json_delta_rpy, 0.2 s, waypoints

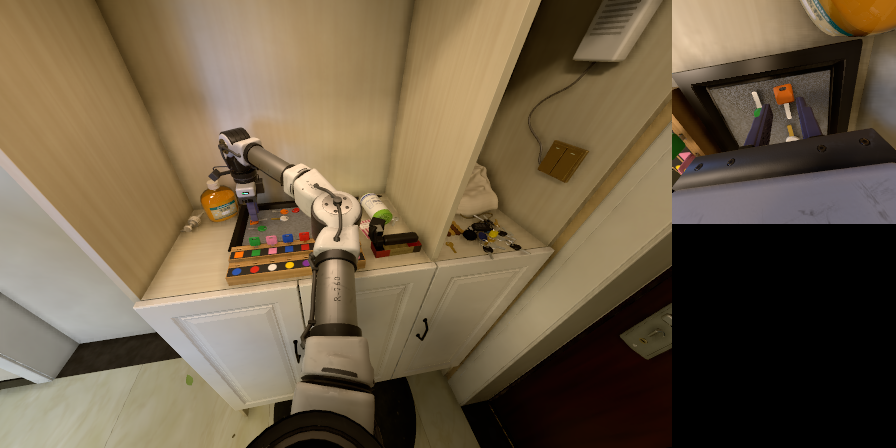R 881 113 43, 1 1 -100, 100 2 1, 34. Base. Head -12 38. Camera 255 -18 457, 77 -17 -61, -21 -98 0

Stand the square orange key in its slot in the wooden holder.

{"arm": {"position": {"x": 1.4, "y": 2.9, "z": -1.4}, "rotation": {"roll": -0.9, "pitch": 0.5, "yaw": 2.1}}, "head": {"pan": -0.1, "tilt": 0.0}}
